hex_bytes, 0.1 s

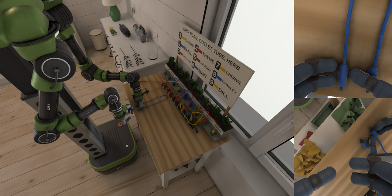R -175 767 500, 33 87 37, 21 -45 87, 18, tips 0 -18 129, 12 17 130, -12 17 130. L -134 847 635, -7 100 -3, 43 0 -90, 17, tips 0 17 129, 12 -17 130, -12 -17 130. Base. Camera 1608, -7 77 64, 100 9 0

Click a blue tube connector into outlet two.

8047FF7FC800800800DD1800800800800800800800800800800800800800800800DC4800800800800800800800800800800800800
